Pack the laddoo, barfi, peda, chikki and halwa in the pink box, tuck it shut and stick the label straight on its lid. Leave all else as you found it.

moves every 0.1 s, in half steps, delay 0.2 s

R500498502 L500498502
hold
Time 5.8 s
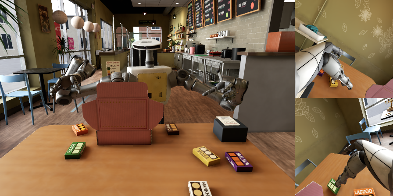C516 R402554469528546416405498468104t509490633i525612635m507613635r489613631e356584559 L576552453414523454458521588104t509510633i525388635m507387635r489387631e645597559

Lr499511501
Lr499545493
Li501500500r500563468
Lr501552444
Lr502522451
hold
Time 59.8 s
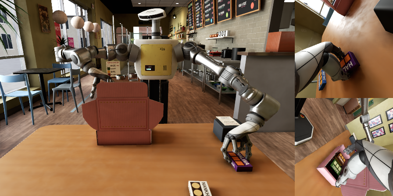C516 R441560485507592463598500519104t509490633i526611635m507612636r489543571e363503569 L588606407500594466600500502053t513484634i526416636m507415635r489456565e617543507

R486474549 Lt501485498i500507499
R496488524 Lt501485498r500499498
Lt501485498
Lt501485498i499508499m499507498r500499499
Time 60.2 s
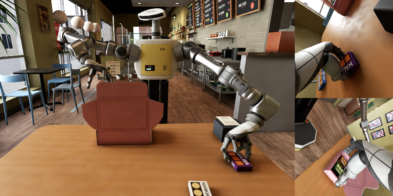C516 R436553497507593463598501520104t509490633i526611635m507612636r489543571e367479579 L588606407500594466600500503053t513484634i526416635m507415636r489455561e617543507

R497498505 Lt501485498
Lt501485498r500499500
Lt501485498
L499488502t501485498
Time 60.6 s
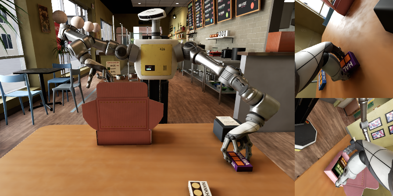C516 R436553497507593464598500520104t509490633i526611635m507612636r489543571e367479579 L588606407501594466600500503053t513484634i526416635m507415635r489454560e617543507

L495468505t501485498
L475456517t501485498e527488510
L442460538t501485498
L415472555t501485498
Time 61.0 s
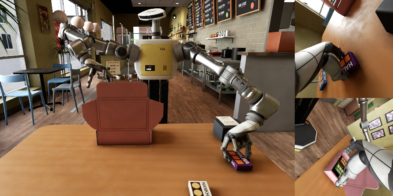C516 R436553497507593464598500520104t509490633i526611635m507612636r489543571e367479579 L587603407501594466600500503053t513484634i526416635m507415635r489453560e621541508

L405480564t501485498
L405486566t501485498
L404488570t500485498
L412488574t500485498
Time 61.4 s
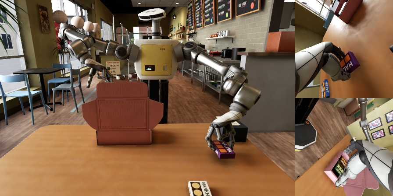C516 R436553497507593464598500520104t509490633i526611635m507612636r489543571e367479579 L570597418501594466600500503053t513484634i526416635m507415635r489453560e628544514

L415486580t500485498
L420482584t500485498
L427478587t500485498
L430474590t500485498
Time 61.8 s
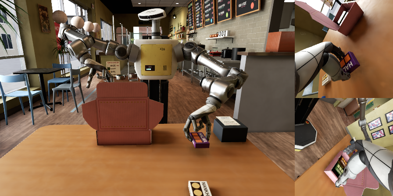C516 R436553497507593464598500520104t509490633i526611635m507612636r489543571e367479579 L551595434501594466600500503053t513484634i526416635m507415635r489453560e630548518

L432472588t500485498
L426468581t500485498
L416466569t500485498
L406466551t500485498
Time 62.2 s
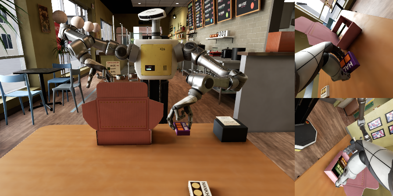C516 R436553497507593464598500520104t509490633i526611635m507612636r489543571e367479579 L536590452501594466600500503053t513484634i526416635m507415635r489453560e629552519

L395468533t500485498
L391472518t500485498
L388474508t500485498
L389480502t500485498
